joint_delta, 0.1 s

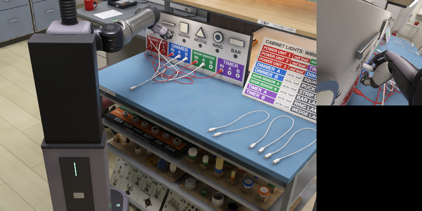R joints 99 41 57 62 65 90 -15, 597 -416 1002, 43 -35 -83, -63 -78 0, 13, tips 13 22 91, 15 58 92, 5 37 57, -9 35 50. Torso joints 836. Base. Camera -1421 -322 1796, 85 -2 -52, -2 -100 1

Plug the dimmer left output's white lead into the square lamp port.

R500500500500500500500499t500500499i500500500m500500505r500498503 B500500500
